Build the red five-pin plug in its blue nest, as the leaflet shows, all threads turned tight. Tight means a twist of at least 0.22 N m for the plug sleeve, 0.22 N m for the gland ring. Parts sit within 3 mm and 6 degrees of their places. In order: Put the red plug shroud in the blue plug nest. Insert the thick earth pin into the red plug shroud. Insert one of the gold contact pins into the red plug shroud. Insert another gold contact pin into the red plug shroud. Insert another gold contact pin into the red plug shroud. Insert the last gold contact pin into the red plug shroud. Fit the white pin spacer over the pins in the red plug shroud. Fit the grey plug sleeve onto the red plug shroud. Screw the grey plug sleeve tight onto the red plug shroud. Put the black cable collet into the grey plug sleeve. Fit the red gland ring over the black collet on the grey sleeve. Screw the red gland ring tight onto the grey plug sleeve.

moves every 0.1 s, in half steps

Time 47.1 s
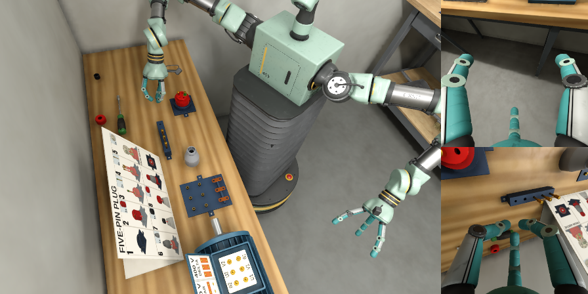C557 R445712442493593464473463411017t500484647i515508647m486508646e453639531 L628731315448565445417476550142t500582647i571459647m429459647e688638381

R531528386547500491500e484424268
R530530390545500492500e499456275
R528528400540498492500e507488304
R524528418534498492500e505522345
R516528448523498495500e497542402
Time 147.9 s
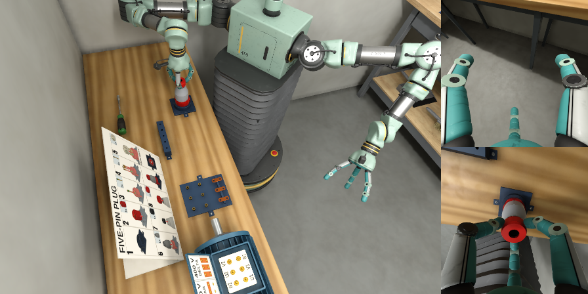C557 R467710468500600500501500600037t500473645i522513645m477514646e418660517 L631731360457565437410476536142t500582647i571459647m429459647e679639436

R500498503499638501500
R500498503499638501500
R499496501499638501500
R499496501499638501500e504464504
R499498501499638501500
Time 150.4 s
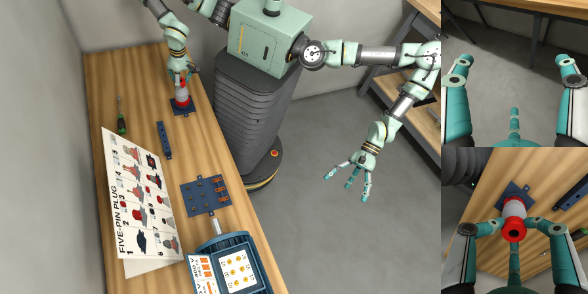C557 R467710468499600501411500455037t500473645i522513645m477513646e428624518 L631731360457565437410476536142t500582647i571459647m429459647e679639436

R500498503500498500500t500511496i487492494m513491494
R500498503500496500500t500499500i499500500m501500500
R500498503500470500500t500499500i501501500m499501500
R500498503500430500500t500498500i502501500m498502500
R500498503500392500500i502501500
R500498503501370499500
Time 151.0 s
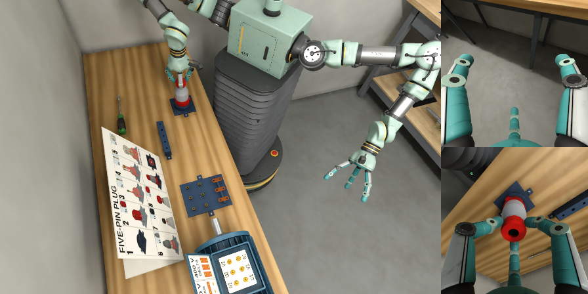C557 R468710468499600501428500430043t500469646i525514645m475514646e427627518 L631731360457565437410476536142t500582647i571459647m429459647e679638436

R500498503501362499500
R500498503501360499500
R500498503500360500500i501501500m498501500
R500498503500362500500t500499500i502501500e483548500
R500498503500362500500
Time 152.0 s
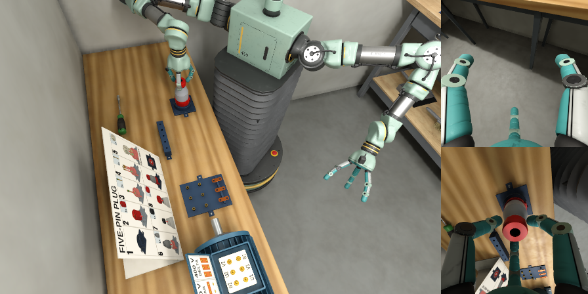C557 R468710467499600500592501460050t500467647i528516646m471517647e421644519 L631731360457565437410476536142t500582647i571459647m429459647e679639436

R499500504500362500500
R499498504500362500500
R499498504500360500500
R500498503500360500500
R500498503500360500500
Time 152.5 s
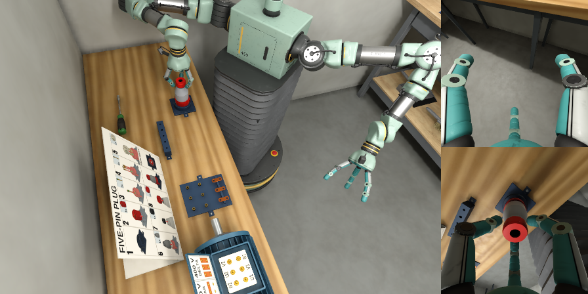C557 R467710468499600500589501546050t500467647i528516646m471517647e419652518 L631731360457565437410476536142t500582647i571459647m429459647e679639436

R500498503500362500500
R500498503501362499500e496548490
R497498503501362499500t500499500
R499500501500360500500
R499500501500360500500
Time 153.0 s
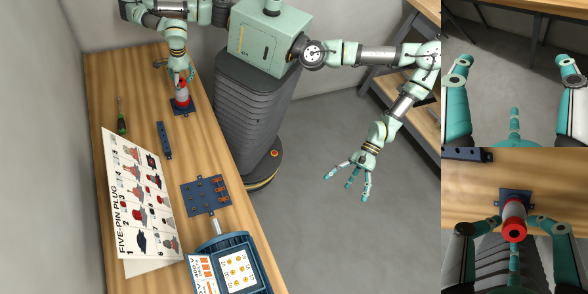C557 R467710468500600500501500600050t500467647i528516646m471517647e418661517 L631731360457565437410476536142t500582647i571459647m429459647e679639436

R500500503500360500500
R500498503500362500500
R500498503500384500500
R500498503500426500500
hold
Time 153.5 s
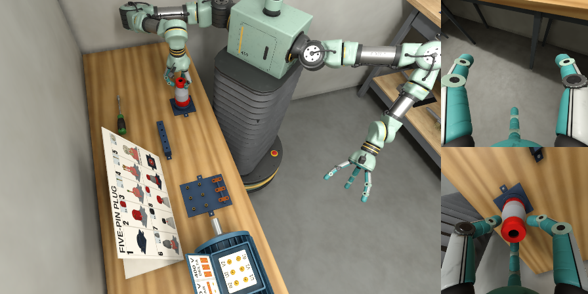C557 R467710468500600500424500565050t500466647i528516646m471517647e418668515 L631731360457565437410476536142t500582647i571459647m429459647e679639436

hold
hold
hold
R500498503500502500500t500509500i493496501m505497500
R499498501500504500500t500511500i491495501
R499498501500508500500t500506500i495498500m505497500
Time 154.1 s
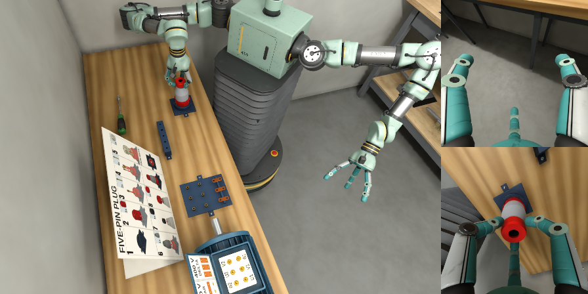C557 R467710468500600500422500562041t500472647i524514647m474515647e418668514 L631731360457565437410476536142t500582647i571459647m429459647e679639436

R500498503500518500500t500502499i498499499m503498499
R499498504500554500500t500510496i488492494m514491494
R499498504500594500500t500520491i477486487m524485487e500478506
R499498504499624501500i476487487
R500498503499636501500t500518492i478489489m520487490
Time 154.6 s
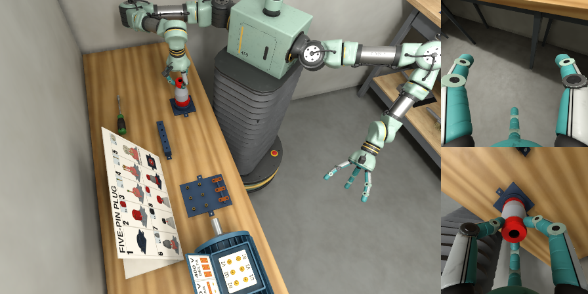C557 R467710468500600501454499589037t500473646i523512646m477515646e418665516 L631731360457565437410476536142t500582647i571459647m429459647e679639436

R500498503499638501500
R500498503499638501500t500517493
R500496503497638500500m519486490
R500496503497640500500
R500496503497640500500
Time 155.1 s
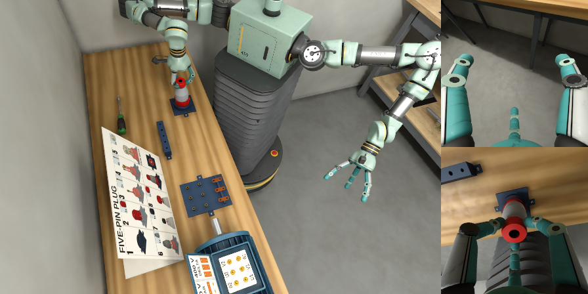C557 R467711468500600500548501588038t500474646i523512646m477515646e418656518 L631731360457565437410476536142t500582647i571459647m429459647e679639436

R500498503500640500500
R501498501500640500500
R501498501500640500500
R500496500499640501500
R499496501499638501500i477490489m518485490e509468497
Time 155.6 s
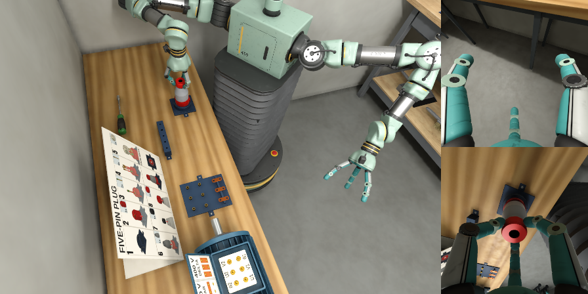C557 R468711468499600500600501508038t500474646i523512646m477515646e420648518 L631731360457565437410476536142t500582647i571459647m429459647e679639436

R499496501499638501500
R500498503499638501500
R500498503499640501500
R500498503499640501500
R499498501499640501500
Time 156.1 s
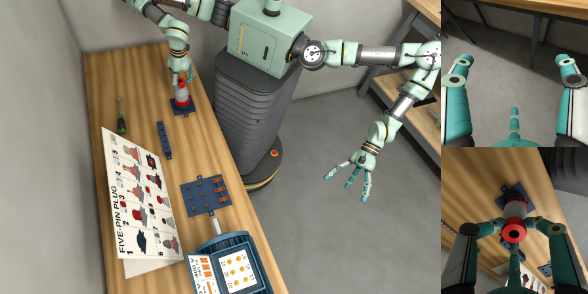C557 R468711468499600501562501421037t500474646i522513646m476514646e421640518 L631731360457565437410476536142t500582647i571459647m429459647e679639436

R499498501499640501500
R499496501499640501500
R499496501499640501500
R497498503500640500500i479489490m519486490
R497498503499638501500
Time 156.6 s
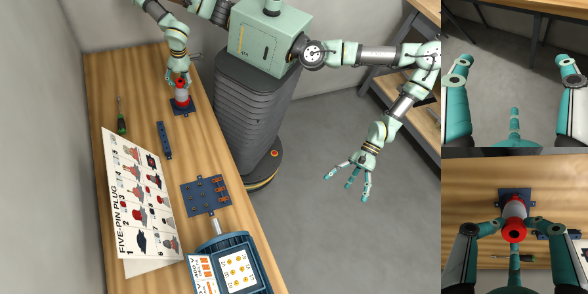C557 R468711467499600501468501405037t500474646i522513646m476514646e425631518 L631731360457565437410476536142t500582647i571459647m429459647e679639436

R499498504499638501500
R499498504499632501500
R499498504499596501500
R500498503500554500500
hold
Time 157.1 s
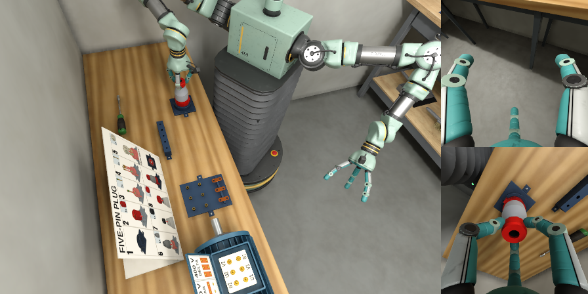C557 R467711468499600501410500456037t500473646i523513646m476514646e428624518 L631731360457565437410476536142t500582647i571459647m429459647e679638436

hold
hold
R499496504499496501500t500513495i484492493m515489493
R499496504499486501500t500505498i494497498m505496498
R500496503500450500500t500499500i501500500m499500500
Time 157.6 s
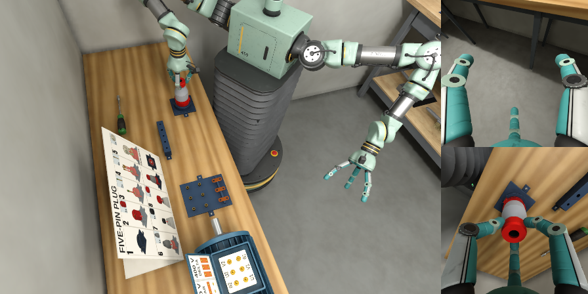C557 R467711468499600501411500455039t500472646i523513646m475514647e428624518 L631731360457565437410476536142t500582647i571459647m429459647e679638436

R499498501500408500500t500498500i502501500m499501500
R499498501501376499500t500497500i503501500m498502500e479546501
R500498503501364499500t500497500i503502500m497502500
R500498503501362499500t500497500i504502500
R500498503500360500500i503502500m499501500
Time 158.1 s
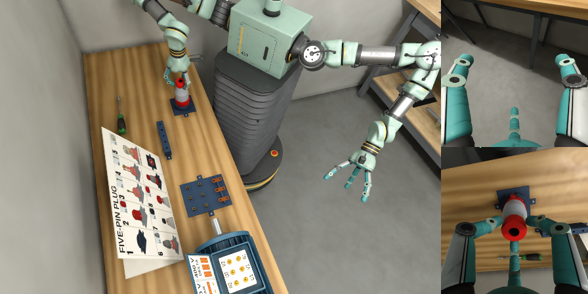C557 R467711467499600501476501403049t500468647i527515647m471516647e425632519 L631731360457565437410476536142t500582647i571459647m429459647e679639436

R500498503500360500500
R501500504500360500500
R501498504501360499500
R500498503500360500500
R500498503500360500500
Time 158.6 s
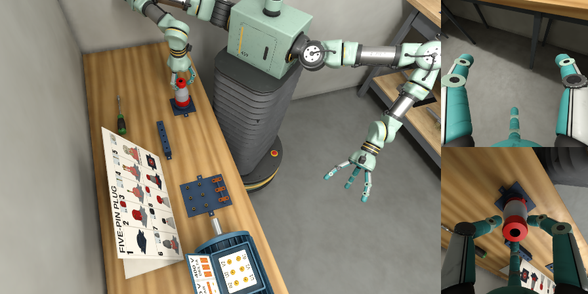C557 R468711468499600501560501420050t500467647i529516647m472517647e422640519 L631731360457565437410476536142t500582647i571459647m429459647e679639436

R500498503500360500500
R499500504500360500500
R499498504500360500500
R499498504500360500500
R500498503501360501500
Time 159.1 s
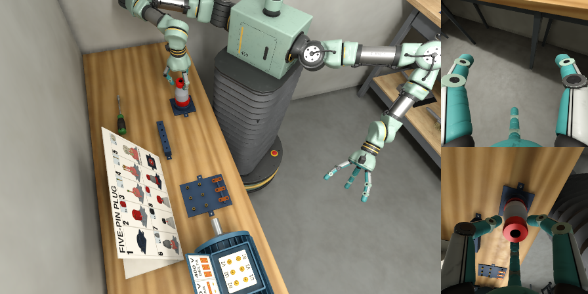C557 R467711468499600499599501517050t500467647i529516647m472517647e420648519 L631731360457565437410476536142t500582647i571459647m429459647e679639436

R500498503501360501500e493546490
R500500503501360499500
R500498503501360499500
R499500504501362499500
R497498503500362500500
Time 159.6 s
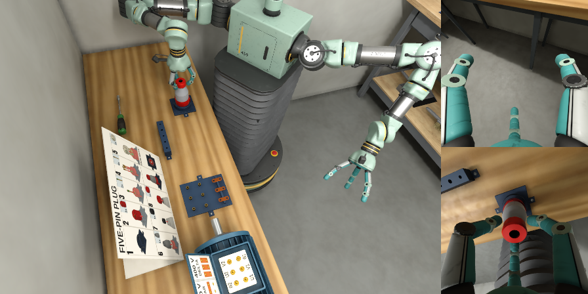C557 R467711468500600500540500591050t500467647i529516647m472517647e418657518 L631731360457565437410476536142t500582647i571459647m429459647e679639436

R500498503500360500500
R499498501500360500500
R500498503500360500500
R499498501500360500500
R500498503501368499500e502544487
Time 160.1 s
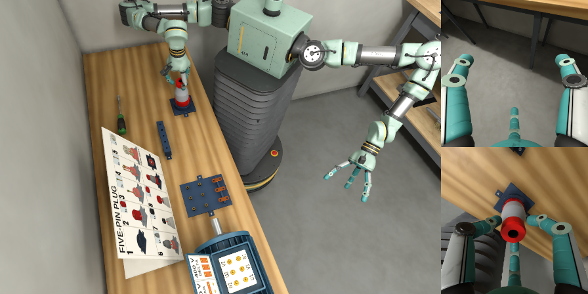C557 R467711468500600500446500584050t500467647i529516647m472517647e418665516 L631731360457565437410476536142t500582647i571459647m429459647e679639436

R500498503501404499500
R500498503500448500500
R499500501
R500500503500496500500
hold
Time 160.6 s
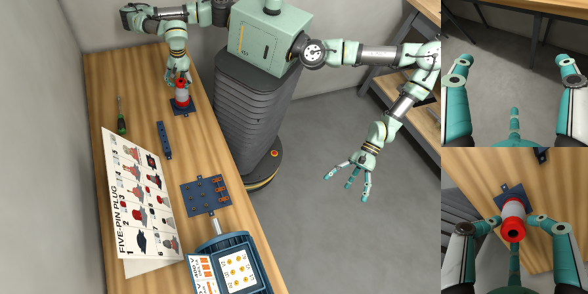C557 R467711468500600501421500562050t500467647i529516647m472517647e418669515 L631731360457565437410476536142t500582647i571459647m429459647e679638435

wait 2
R500498503500502500500t500509500i493496500m507495500
R500496503500504500500t500503499i496498499m504497499
R500496503499508501500t500511496i486492495m514492495
R499498501499518501500t500517492i479488489m522487489
R500498503499556501500t500523490i474485485m527484484
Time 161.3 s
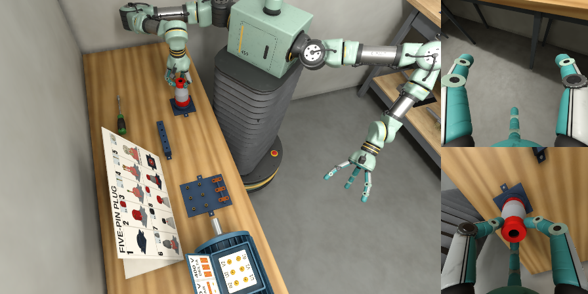C557 R467711468500600501423499564038t500472646i523513645m477514646e418668515 L631731360457565437410476536142t500582647i571459647m429459647e679638435

R500498503499596499500
R500496503499630499500m525485485
R500496503497642500500
R500496503499646501500
R500496503499646501500
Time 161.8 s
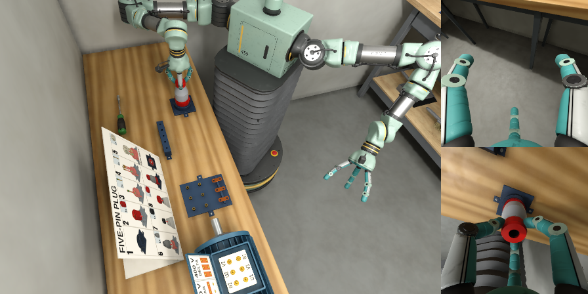C557 R467711468500600500495500600037t500473645i522512645m478514645e418661517 L631731360457565437410476536142t500582647i571459647m429459647e679638435

R500496503499646501500e503462503
R500496503499646501500
R500496503499646501500
R500498503497646500500
R500496503497646500500
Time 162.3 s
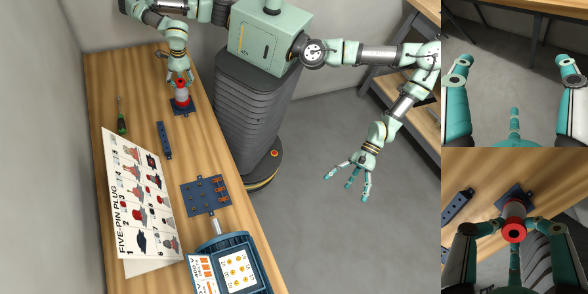C557 R467711468499600500583501555037t500473645i522512645m478514645e419653518 L631731360457565437410476536142t500582647i571459647m429459647e679638435

R500496503497646500500t500521491m524483486
R499496501499646501500
R500496500500646500500
R500496500500646500500
R500498503499646501500
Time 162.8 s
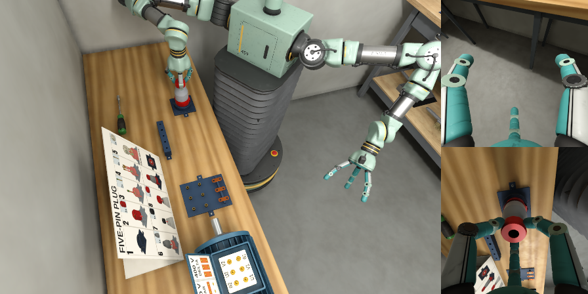C557 R468711468499600500590501457037t500473646i522512645m477513645e420644518 L631731360457565437410476536142t500582647i571459647m429459647e679638435

R500498503499646501500
R500498503499642501500
R499496501500618500500
R499496501500588500500
R499496501500564500500
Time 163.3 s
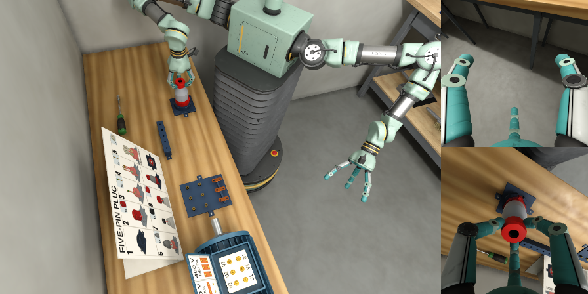C557 R468711467499600501521501402036t500473646i522512645m477513645e422636518 L631731360457565437410476536142t500582647i571459647m429459647e679638435

R500496503499552501500
R500496503499550501500
R499496504499550501500
R499496504500550500500
R500496503500550500500
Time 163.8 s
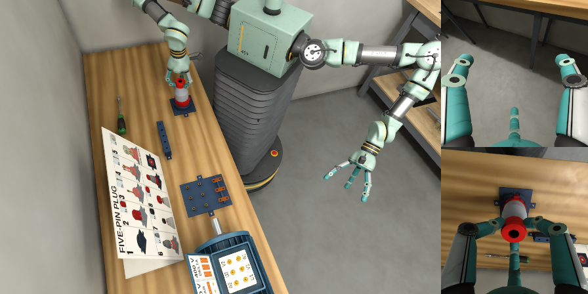C557 R468711467499600501484501401037t500473646i522512645m477513646e424633518 L631731360457565437410476536142t500582647i571459647m429459647e679638435

R500496503500550500500e504492499
R500496503499550501500
R499498501499550501500
R500496503500550500500
R500496503500550500500
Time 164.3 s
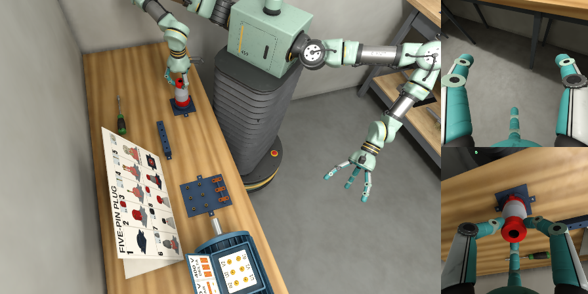C557 R467711467499600501451500413037t500473646i522512645m477513646e425631518 L631731360457565437410476536142t500582647i571459647m429459647e679638435

R500496503500552500500
R497496503499552501500
R497496503499554501500
R499496501499562501500m523482485
R500496503500568500500
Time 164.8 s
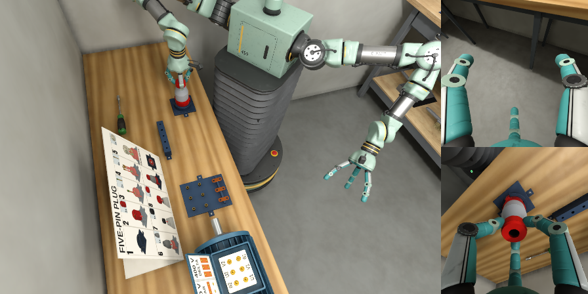C557 R467711468499600501423500437037t500473646i524510645m479514645e426627518 L631731360457565437410476536142t500582647i571459647m429459647e679638435

R500496503500556500500m521481486
R500498503500484500500i472489485m520480486
hold
Ri470491485m518478486
Ri473488485m521481486
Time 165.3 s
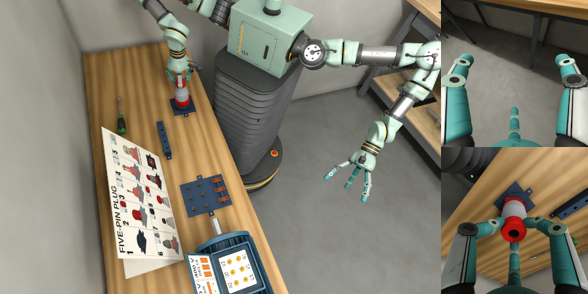C557 R467711468500600501420501440036t500473646i522512645m478513645e426627518 L631731360457565437410476536142t500582647i571459647m429459647e679638435

hold
R497498503500504500500t500522490i476487486
R497498503500512500500
R497498503500516500500
R500498503499514501500
